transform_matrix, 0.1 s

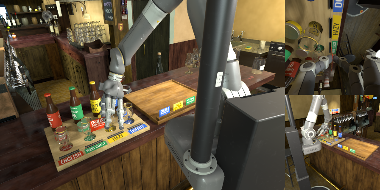R 359 374 151, -21 38 -90, -95 -29 9, 0, tips 0 -11 175, 30 106 172, 0 9 178, -30 94 176. Base. Camera -376 403 622, 85 -25 -46, -29 -95 -4
matrix: 0.227 -0.952 -0.207 0.359 -0.876 -0.292 0.384 0.374 -0.426 0.095 -0.900 0.151; gripper: 0.000; thumb: 0.000 -0.011 0.175; index: 0.030 0.106 0.172; middle: 0.000 0.009 0.178; ring: -0.030 0.094 0.176
base: 0.000 0.000 0.000

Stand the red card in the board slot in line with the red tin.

matrix: 0.226 -0.952 -0.209 0.350 -0.872 -0.293 0.391 0.407 -0.433 0.093 -0.896 0.152; thumb: 0.000 -0.001 0.170; index: 0.030 0.108 0.171; middle: 0.000 -0.008 0.170; ring: -0.030 0.095 0.176
base: 0.000 0.000 0.001
